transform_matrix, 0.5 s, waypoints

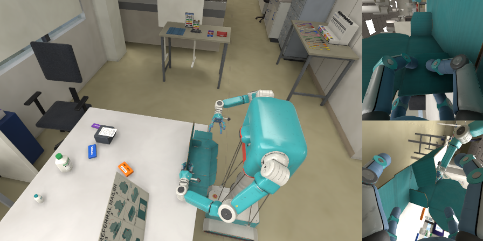R 279 -239 963, -1 94 -33, 62 27 74, 113, tips 0 -63 123, 63 0 123, 0 63 124, -63 0 123. L 448 91 931, 1 -100 -8, -69 5 -72, 10, tips 0 16 117, 18 0 120, 0 -8 117, -7 0 118. Base. Camera 379 832 2097, 12 -69 -71, -98 -19 2
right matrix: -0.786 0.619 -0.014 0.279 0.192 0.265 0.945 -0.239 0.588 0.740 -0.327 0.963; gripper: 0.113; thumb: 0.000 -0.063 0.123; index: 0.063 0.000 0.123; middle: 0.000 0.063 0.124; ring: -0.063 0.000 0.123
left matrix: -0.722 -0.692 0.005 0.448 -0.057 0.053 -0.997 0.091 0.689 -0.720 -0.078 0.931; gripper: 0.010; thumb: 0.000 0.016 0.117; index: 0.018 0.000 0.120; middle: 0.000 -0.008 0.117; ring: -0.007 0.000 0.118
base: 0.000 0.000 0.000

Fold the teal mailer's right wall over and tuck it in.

right matrix: -0.708 0.706 -0.012 0.283 0.219 0.236 0.947 -0.265 0.671 0.668 -0.322 0.969
left matrix: -0.717 -0.698 0.004 0.445 -0.063 0.060 -0.996 0.091 0.695 -0.714 -0.087 0.923; gripper: 0.000; thumb: 0.000 0.004 0.110; index: -0.011 0.000 0.098; middle: 0.000 0.015 0.098; ring: 0.016 0.000 0.097
